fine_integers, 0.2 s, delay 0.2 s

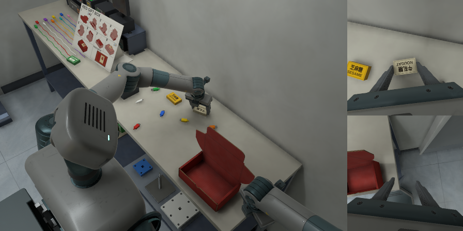R 473 -256 990, 21 0 -98, -34 -94 -7, 74. L 824 332 860, 35 13 -93, 34 -94 0, 78. Base. Camera -39 -393 1988, 46 51 -73, 74 -67 1
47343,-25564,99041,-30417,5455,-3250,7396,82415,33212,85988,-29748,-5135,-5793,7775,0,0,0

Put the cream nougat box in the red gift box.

47362,-25566,99030,-30414,5466,-3242,7396,81197,32771,89704,-29788,-5076,-5805,7207,-12,-5,3
